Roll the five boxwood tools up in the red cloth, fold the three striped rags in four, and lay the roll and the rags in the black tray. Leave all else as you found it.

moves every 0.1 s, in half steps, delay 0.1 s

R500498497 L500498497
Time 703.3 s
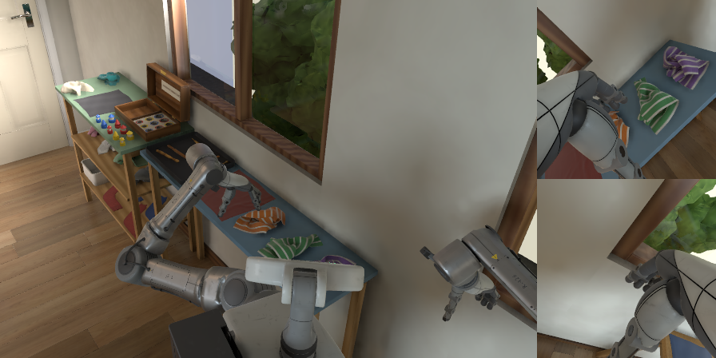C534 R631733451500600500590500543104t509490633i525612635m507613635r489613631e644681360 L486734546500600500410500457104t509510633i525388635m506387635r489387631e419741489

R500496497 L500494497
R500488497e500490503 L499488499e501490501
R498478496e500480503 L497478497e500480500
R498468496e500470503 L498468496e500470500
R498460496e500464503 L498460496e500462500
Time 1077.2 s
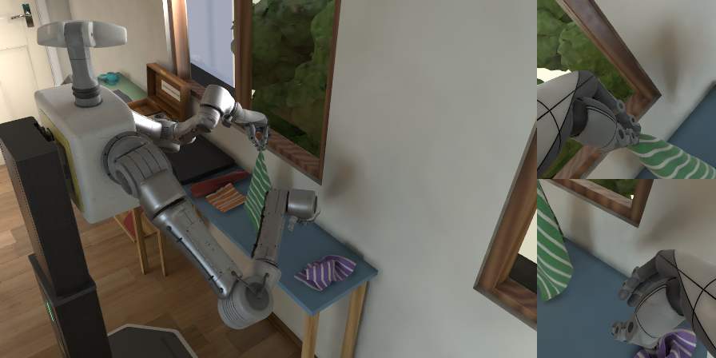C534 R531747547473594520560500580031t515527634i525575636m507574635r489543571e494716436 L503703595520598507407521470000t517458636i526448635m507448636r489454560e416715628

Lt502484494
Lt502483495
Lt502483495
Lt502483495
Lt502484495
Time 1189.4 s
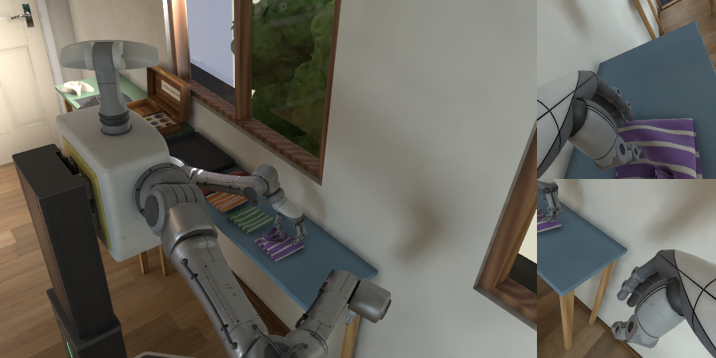C534 R565750459479597515556500583030t515527634i526574636m507574635r489543571e507680365 L528775559500600500409500542032t515473634i525425635m507425635r489457571e421731591

L488516505
L483510507
L479504508500500500500
L478502510
L477500511
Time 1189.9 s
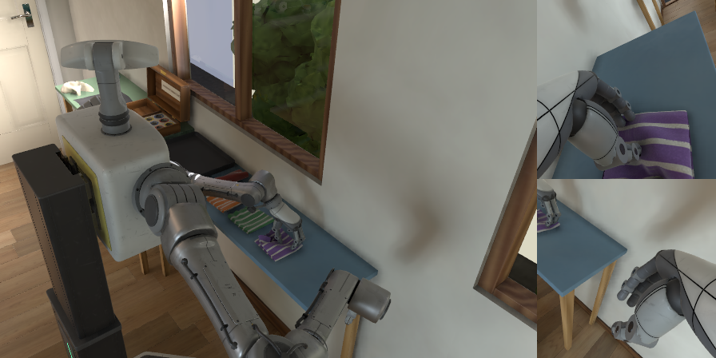C534 R565750459479597515556500583030t515527634i526574636m507574635r489543571e507680365 L526780560500600500409500541032t515473634i525425635m507425635r489457571e417733590

L472498513
L470498513
L467500513
L467500513
L465498515
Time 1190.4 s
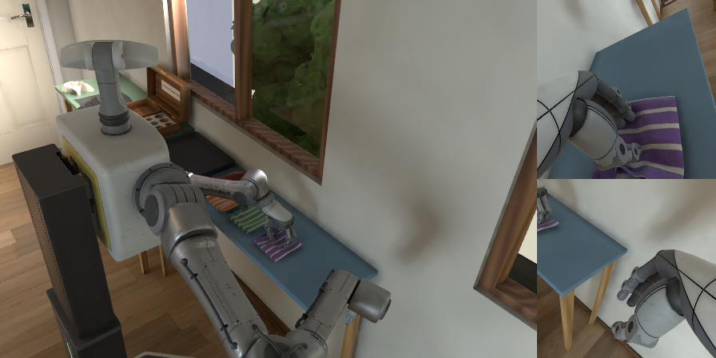C534 R565750459479596515556500583030t515527634i526574636m507574635r489543571e507680365 L519780563500600500409500541032t515473634i525425635m507425635r489457571e411733592

L465498515
L468498515
L471500514
L471500512
L475500510
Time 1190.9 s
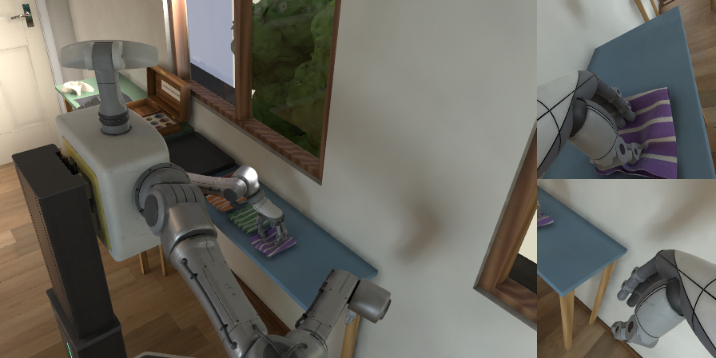C534 R565750459479597515556500583030t515527634i526574636m507574635r489543571e507680365 L511780567500600500409500541032t515473634i525425635m507425635r489457571e403733595

L481498510
L486498506
L490498505
L493498502
hold
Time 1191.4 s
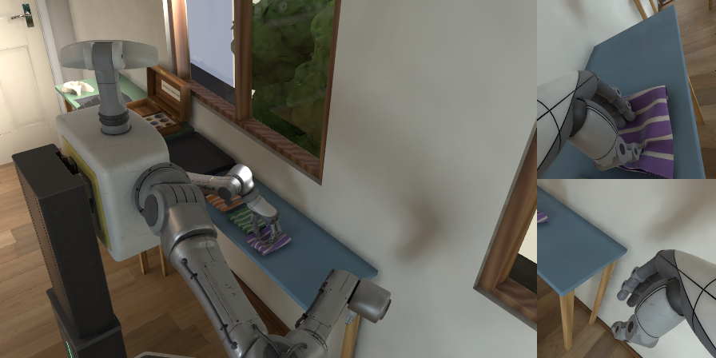C534 R565750459479597515556500583030t515527634i526574636m507574635r489543571e507680365 L507780569500600500409500541032t515473634i525425635m507425635r489457571e398733597

hold
hold
L497492500
L497482500
L497472500
L496464502
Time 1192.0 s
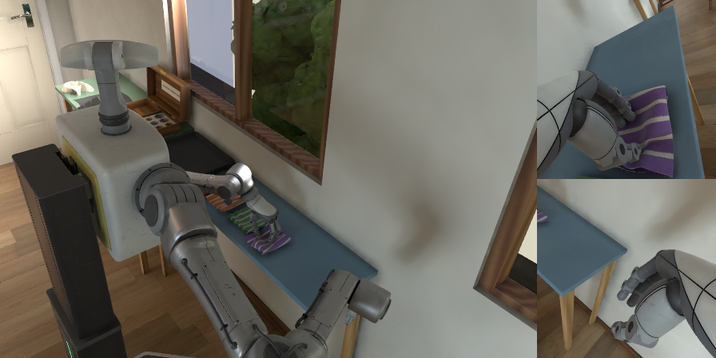C534 R565750459479597515556500583030t515527634i526574636m507574635r489543571e507680365 L506778569500600500409500541032t515473634i525425635m507425635r489457571e398732597

L488458508500504500500
L480452514499508499500
L472446523498514496500
L466446529498516496500
L468456527497514497500
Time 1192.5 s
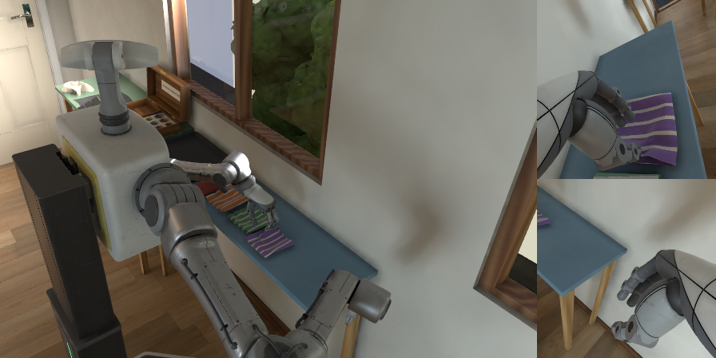C534 R565750459478596515556500583030t515527634i526574636m507574635r489543571e507680365 L503767571502600499411502545032t515473634i525425635m507425635r489457571e396728604

L474468520499512499500
L485482511
hold
hold
hold
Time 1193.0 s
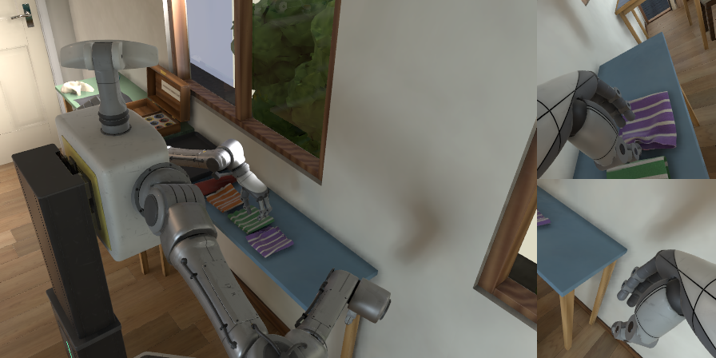C534 R565750459479597515556500583030t515527634i526574636m507574635r489543571e507680365 L498760576503600499415503553032t515473634i525425635m507425635r489457571e391722610

hold
hold
L505500494500504500500t500497500i500503500m500503500
L516504485499510501500t500496500i500502500m500502500
L528508474500516503500t500499500i500501500m500501500
L537514464503520503500t500499500i500501500m500501500
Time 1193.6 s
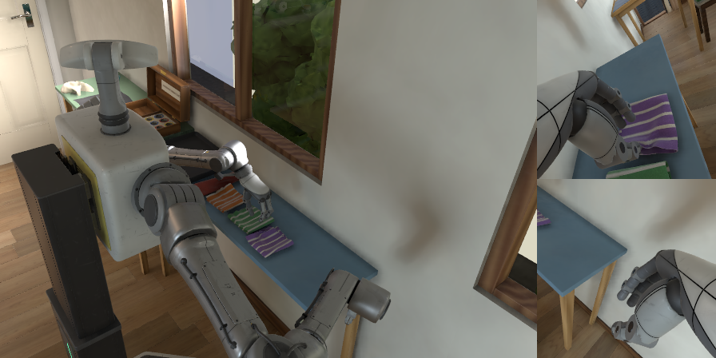C534 R564750459479597515556500583030t515527634i526574636m507574635r489543571e507680365 L501761573502600498418503557027t515470634i525427635m507427635r489457571e394721610

L544516456504524504500t500495499i500503499m500503499r500500499
L548518455504526504500t500499500i500501500m500501500r500500501
L544520459504524504500t500496499i500502499m500502499r500500499
L537524464503522503500t500502501i500499501m500499501r500500501
L531532468501518501500
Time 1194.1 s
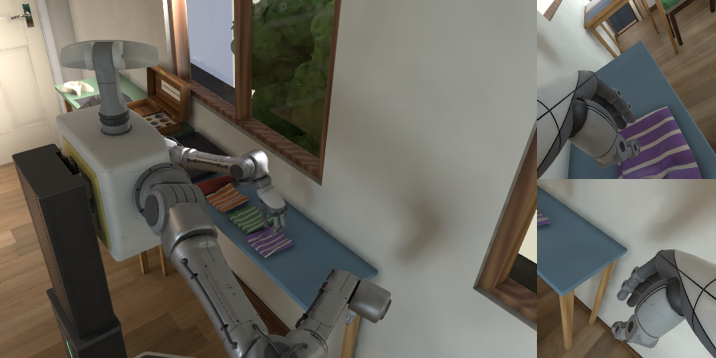C534 R565750459479597515556500583030t515527634i526574636m507574635r489543571e507680365 L513767563498600502432497573022t516468633i525429635m507429635r489456571e413720608

L527538473501516501500
L520542478501512501500t500501500
L513540485503510500500
L504536493
L500526497
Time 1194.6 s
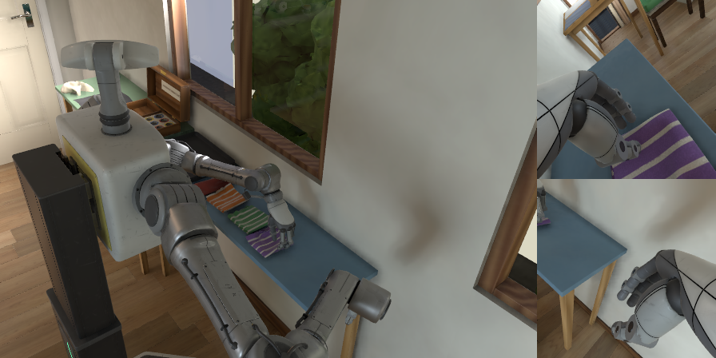C534 R565750459479597515556500583030t515527634i526574636m507574635r489543571e507680365 L519777557496600504441494581026t515470634i525428636m507428636r489457572e424720602

L497520500
L497516500
L497512500
L497506500
hold
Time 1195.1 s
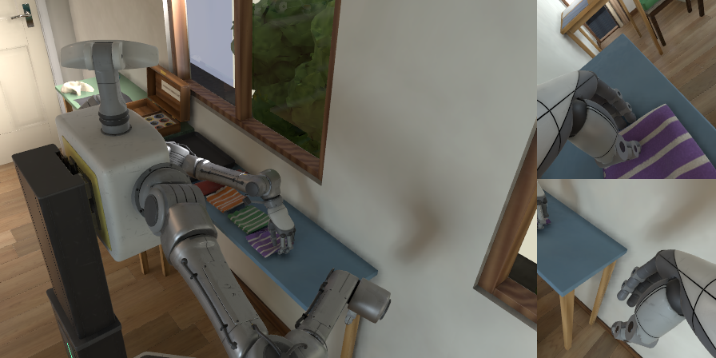C534 R564750459479597515556499583030t515527634i526574636m507574635r489543571e507680365 L519781557497600504441495581025t515470634i525429636m507428636r489457572e424722600

hold
L497506503497500497500t501497500i500504500m500504500
L496506504494500495500t501495500i500505500m500505500
L495506506496500496500i500506500m500506500
L493506505t500499500i500506500m500506500
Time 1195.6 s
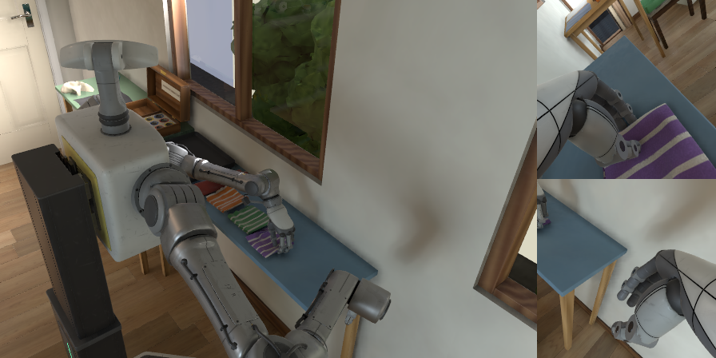C534 R564750459479597515556499583030t515527634i526574636m507574635r489543571e507680365 L519781557499600502441498581020t515469634i525433636m507432636r489457572e423722601

L495508503497500500500t500501500i500506500m500506500
L493508505i500506500m500506500
L492506506i500507499m500506499
L492506506i500507499m500507499
L491506508i500507499m500507499
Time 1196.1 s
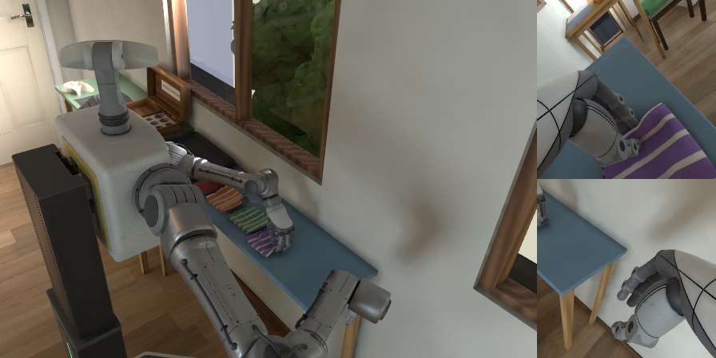C534 R565750458479596515556499583030t515527634i526574636m507574635r489543571e507680365 L518781558499600501442499581011t516468634i526441636m507440636r489457572e422722601

L492506509i500506499m500507499
Li499506499m499507499
Lt500496499i499502499m499504498r500500499
Lt501490498i498504498m499505497r500500497
Lt501485497i498506498m499507496
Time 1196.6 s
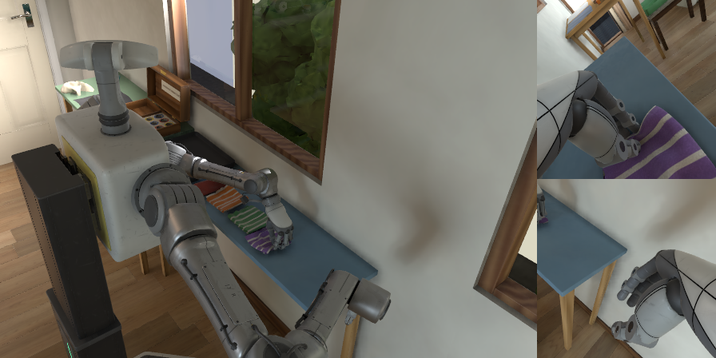C534 R564750458479597515556499583030t515527634i526574636m507574635r489543571e507680365 L518781559499600501441499581005t515468634i525448635m507445636r489456571e421722602

Lt501487497r500500497
Lt501488497r500500497
Lt501488497m500505498r500500497
Lt501489498r500500497
Lt501488497i499504498r500499497
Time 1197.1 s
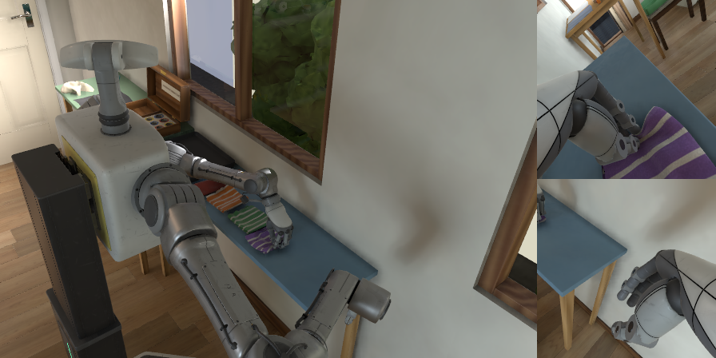C534 R565750459479597515556499583030t515527634i526574636m507574635r489543571e507680365 L518781559499600501441499581000t516465634i525449635m507448635r489456566e421722602

Lt501488497m499506497r500499497
Lt501488497i499505498r500499497
Lt501488497r500499497
Lt501489497m499505498
Lt501489497r500499499
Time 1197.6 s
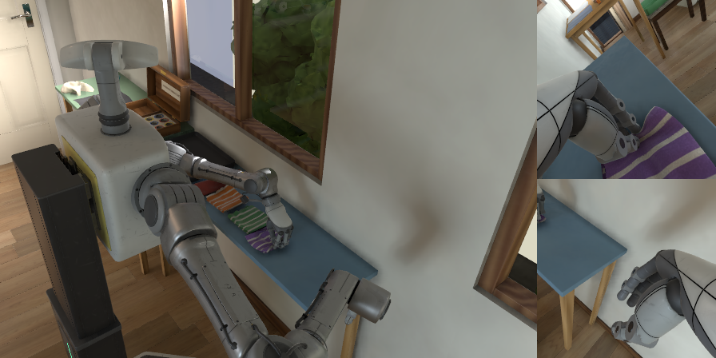C534 R564750459479597515556500583030t515527634i526574636m507574635r489543571e507680365 L518781559499600501441499581000t516464634i526449635m507448635r489455561e421722602

Lt501489497r500499499
Lt501488497
L494506500t501488497i498505498
L494500500501500501500t501488497
L496490502t501488497
L495476503503500503500t501489497i498506498m500506498
L493466505506500502500t501489496m500506497
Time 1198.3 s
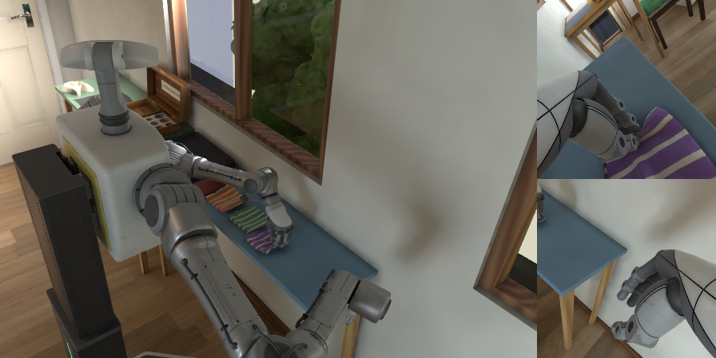C534 R565750459478596515556500583030t515527634i526574636m507574635r489543571e507680365 L517780559498600502441498581000t516463634i526448635m506449635r489454560e421722602

L492460506507500504500t501488496
L492460509507500507500t501487496
L492460512507498507500t501487496
L489458512509500505500t501487496
L488456513509500505500t501487496
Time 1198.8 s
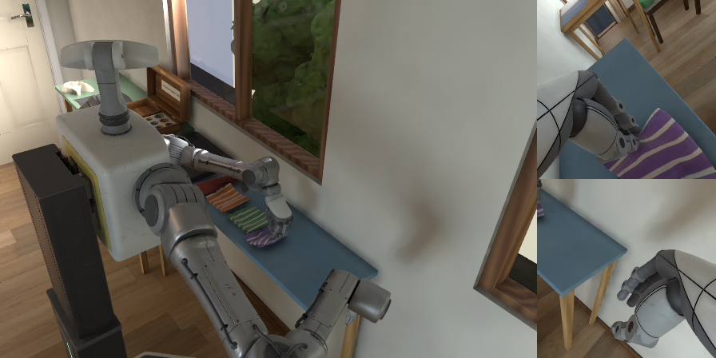C534 R565750459479597515556500583030t515527634i526574636m507574635r489543571e507680365 L516771562494599508441490580000t516464634i525449635m507449635r489454560e423717606

L487458515507500507500t501487496
L484456518506500505500t501487496
L483454519506500505500t501487496
L482452524507500507500t501487496e503476518
L479450527507500507500t501487496
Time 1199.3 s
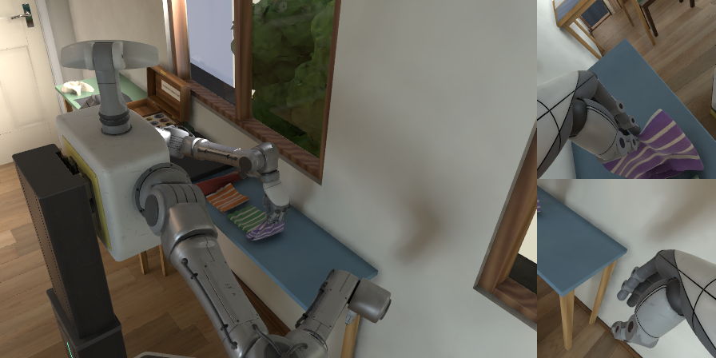C534 R565750459479597515556500583030t515527634i526574636m507574635r489543571e507680365 L512759566489598515442482579000t516464634i525450634m507449635r489454560e423711611

L479452527506500505500t501487496
L480456525506500505500t501487496
L484468518504500504500t501487496
L489478512503500503500t501487496
L493488505t501487496
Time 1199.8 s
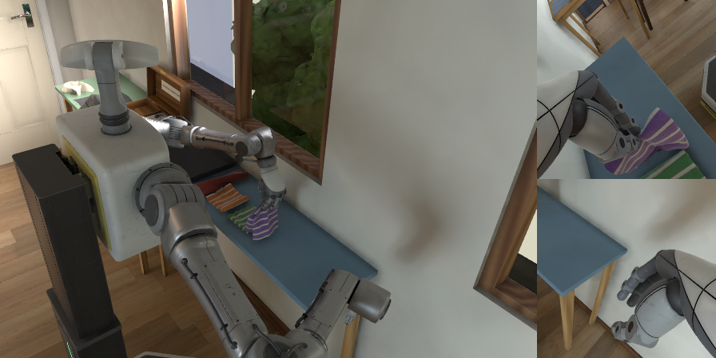C534 R565750459479597515556500583030t515527634i526574636m507574635r489543571e506680365 L507749572485597520443475578000t516464634i525450634m507449635r489454560e423705616

Lt501487496
Lt501487496
Lt501487496
Lt501487496
Lt501487496
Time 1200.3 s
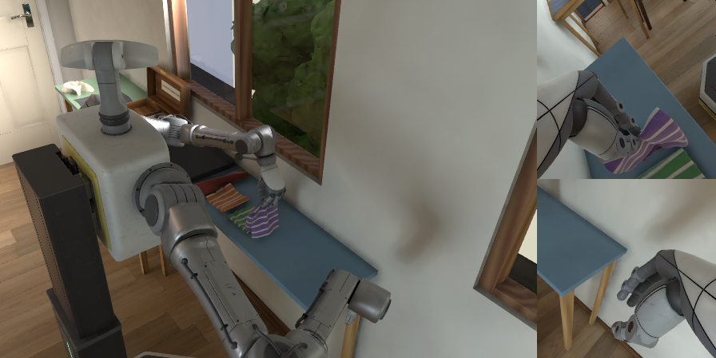C534 R565750459479597515556500583030t515527634i526574636m507574635r489543571e506680365 L507748573485597520443475578000t516464634i525450634m507449635r489454560e423704617

Lt501487496
Lt501487496
Lt501487496
Lt501487496
Lt501487496
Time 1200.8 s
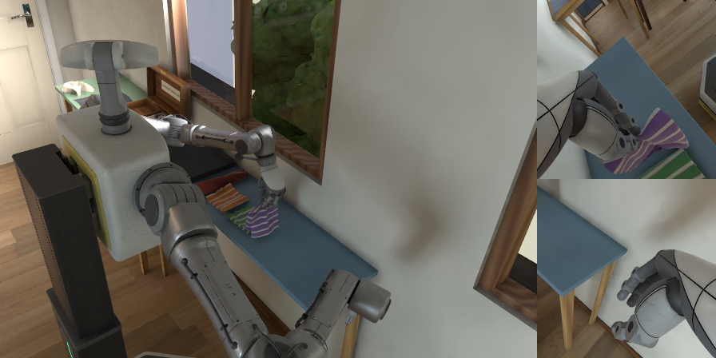C534 R565750459479597515556500583030t515527634i526574636m507574635r489543571e506680365 L507748573485597520443475578000t516464634i525450634m507449635r489454560e423704617

Lt501487496
Lt501487496
Lt501487496
Lt501487496
Lt501487496
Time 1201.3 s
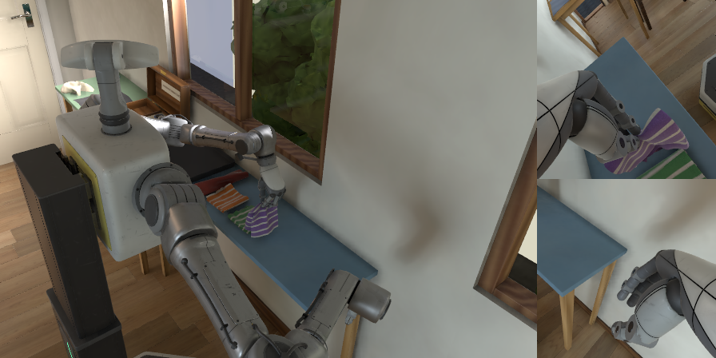C534 R565750459479597515556500583030t515527634i526574636m507574635r489543571e506680365 L507748573485597520443475578000t516464634i525450634m507449635r489454560e423704617

Lt501487496
Lt501487496
Lt501487496
Lt501487496
Lt501487496
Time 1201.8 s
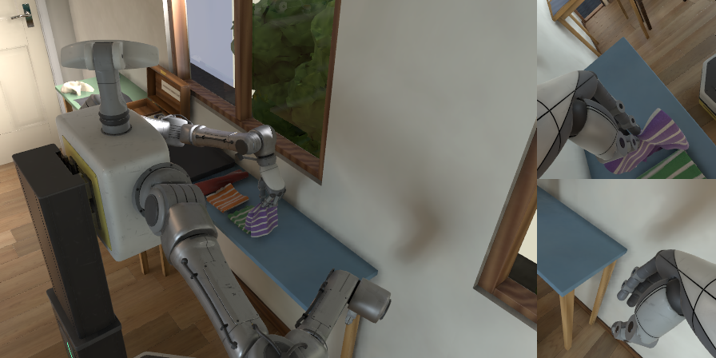C534 R565750459479597515556500583030t515527634i526574636m507574635r489543571e506680365 L507748573485597520443475578000t516464634i525450634m507449635r489454560e423704617

Lt501487496
Lt501487496
Lt501487496
Lt501487496
Lt501487496
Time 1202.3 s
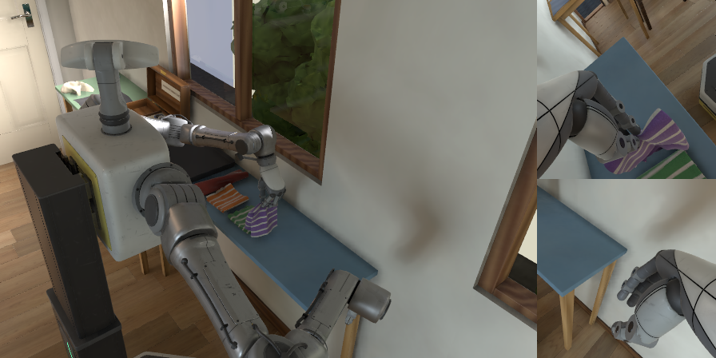C534 R565750459479597515556500583030t515527634i526574636m507574635r489543571e506680365 L507748573485597520443475578000t516464634i525450634m507449635r489454560e423704617

L497496503t501487496
L496486510t501487496
L494474522t501487496
L493464532500498500500t501487496
L492460536t501487496
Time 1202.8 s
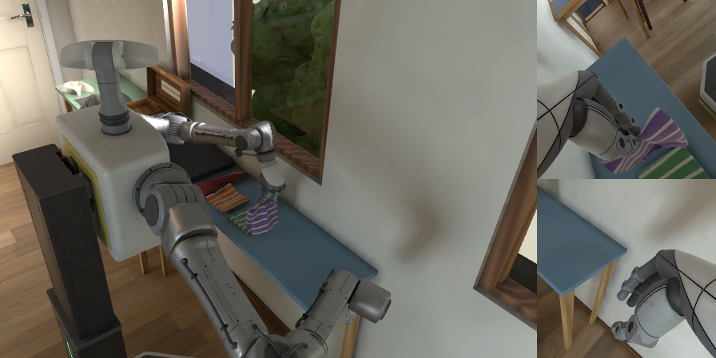C534 R565750459479596515556500583030t515527634i526574636m507574635r489543571e506680365 L507744576485597520443475578000t516464634i525450634m507449635r489454560e422702618

L493464532500498500500t501487496
L496472523t501487496
Lt501487496
L497494503t501487496
Lt501487496
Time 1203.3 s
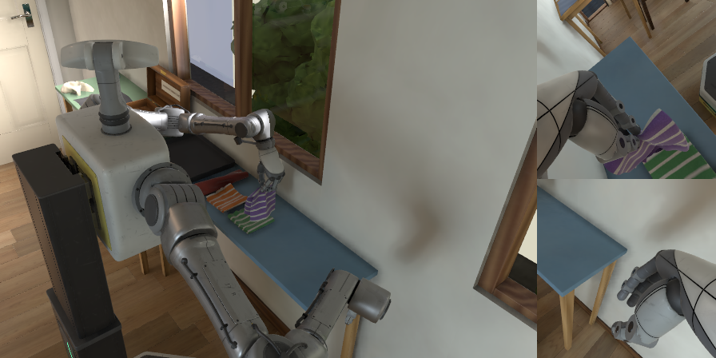C534 R565750459479597515556500583030t515527634i526574636m507574635r489543571e506680365 L506738581485597520442475577000t516464634i525450634m507449635r489454560e421697622

Lt501487496
Lt501487496
Lt501487496 B500502500
Lt501487496 B500510500
Lt501487496 B500521500
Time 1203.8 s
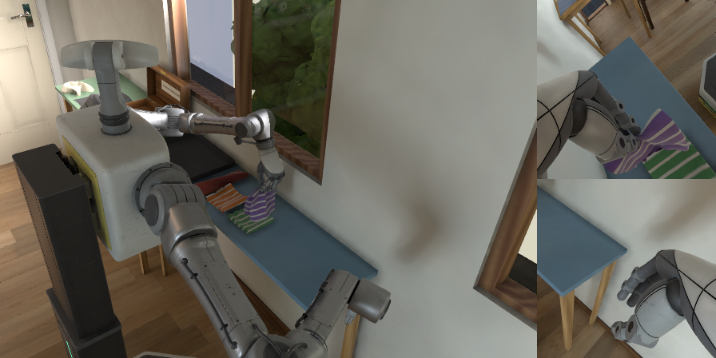C534 R564750459478596515556500583030t515527634i526574636m507574635r489543571e506680365 L506738582484597520442474577000t516464634i525450634m507449635r489454560e420697622

Lt501487496 B500533500
Lt501487496 B500543500
Lt501487496 B500552500
Lt501487496 B500559501
Lt501487496 B500565501
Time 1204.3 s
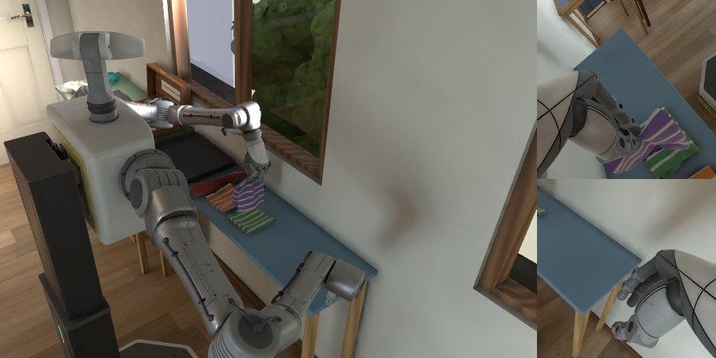C534 R551750476479597515556500583030t515527634i526574636m507574635r489543571e495680379 L493738599484597520442475577000t516464634i525450634m507449635r489454560e409697636

Lt501487496 B500568501
Lt501487496 B500569500
Lt501487496 B500568500
Lt501487496 B500566500
Lt501487496 B500561501
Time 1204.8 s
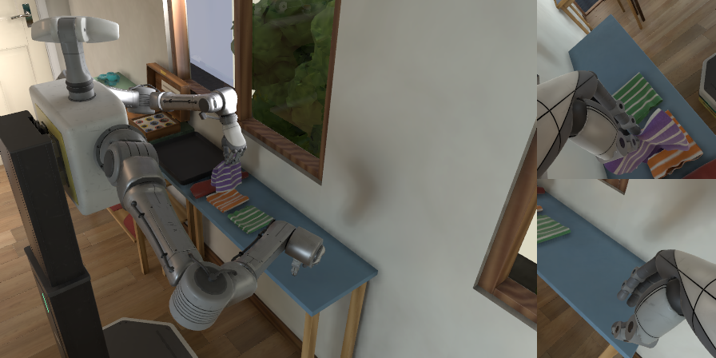C534 R530750504479597515556500583030t515527634i526574636m507574635r489543571e474680407 L471738627484597520442475577000t516464634i525450634m507449635r489454560e387697664

Lt501487496 B500554501
Lt501487496 B500547501
Lt501487496 B500537500
Lt501487496 B500526500
R501500496500500500500 Lt501487496 B500515500
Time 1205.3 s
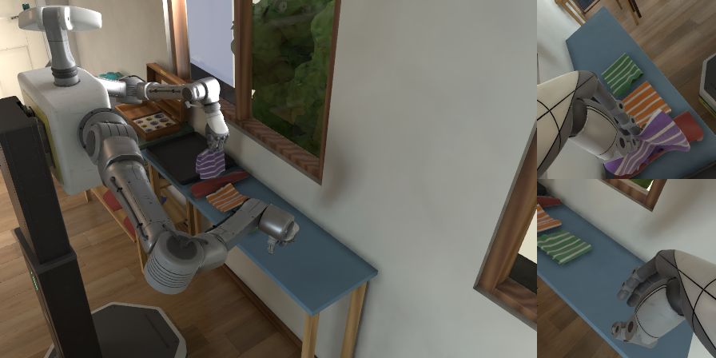C534 R514750524479597515556500583030t515527634i526574636m507574635r489543571e458680429 L455738647485597520442475577000t516464634i525450634m507449635r489454560e371697685

Lt501487496
Lt501487496
Lt501487496
Lt501487496
Lt501487496
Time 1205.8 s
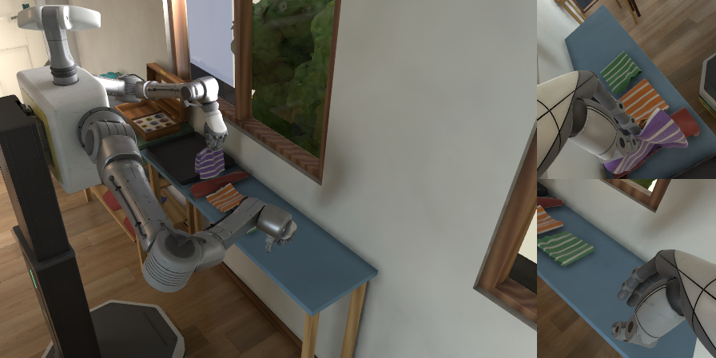C534 R513750525478597515556500583030t515527634i526574636m507574635r489543571e455680432 L454738648484597520442474577000t516464634i525450634m507449635r489454560e368697688

Lt501487496
Lt501487496
Lt501487496
Lt501487496
Lt501487496
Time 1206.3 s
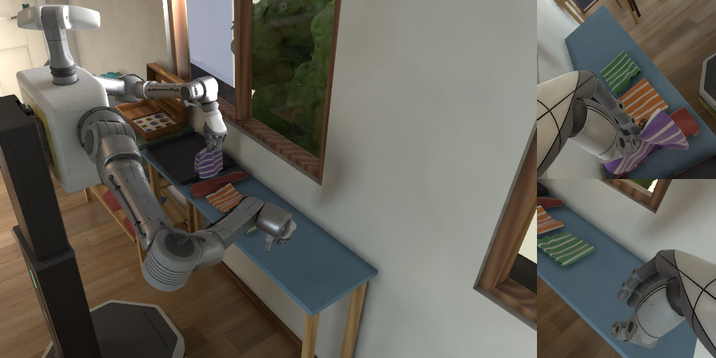C534 R513750526479597515556500583030t515527634i526574636m507574635r489543571e455680432 L454738648484597520442475577000t516464634i525450634m507449635r489454560e368697688

Lt501487496
Lt501487496
Lt501487496
Lt501487496
Lt501487496
